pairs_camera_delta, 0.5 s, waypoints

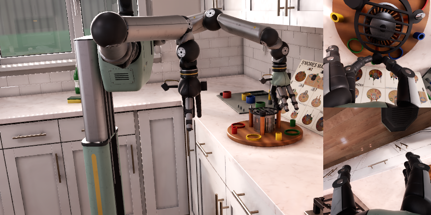R 100 41 1310, 6 96 26, 15 -26 95, 126, tips 0 -75 145, 23 74 147, 0 74 147, -23 74 147. L 504 -14 1659, 7 96 26, -30 -23 93, 21, tips 0 20 144, 23 -91 138, 0 -18 145, -23 -91 139. Base. Camera 573, -7 -96 -26

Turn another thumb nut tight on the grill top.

R: position x=+0 y=+0 z=+0 rotation rx=-0.1 ry=+0.0 rz=+0.1 thumb thumb_x=+0 thumb_y=+0 thumb_z=+0 index index_x=+0 index_y=+0 index_z=+0 middle middle_x=+0 middle_y=+0 middle_z=+0 ring ring_x=+0 ring_y=+0 ring_z=+0 | L: position x=-1 y=+0 z=+0 rotation rx=+4.5 ry=+63.7 rz=+17.0 grip=-15 thumb thumb_x=+0 thumb_y=-9 thumb_z=-3 index index_x=+0 index_y=+6 index_z=+4 middle middle_x=+0 middle_y=+12 middle_z=-4 ring ring_x=+0 ring_y=+7 ring_z=+4 | base forward=+0 left=+0 turn_left=+0.0
